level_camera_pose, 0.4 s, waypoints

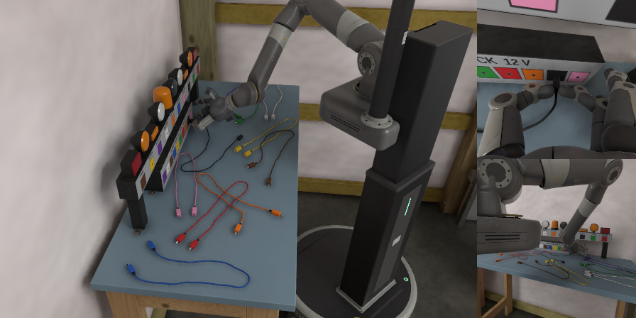R -179 883 1444, -82 55 18, 17 -7 98, 6, tips 0 -16 157, 30 96 176, 0 13 160, -30 95 176. Base. Camera 1778, 0 60 80, 100 0 0
R455721611418555518517493598006t500500500i500500500m500500500r500500500 B500500500

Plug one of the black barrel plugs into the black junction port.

R459717610418555516515493599019t500494500i500512493m500506500r500512494
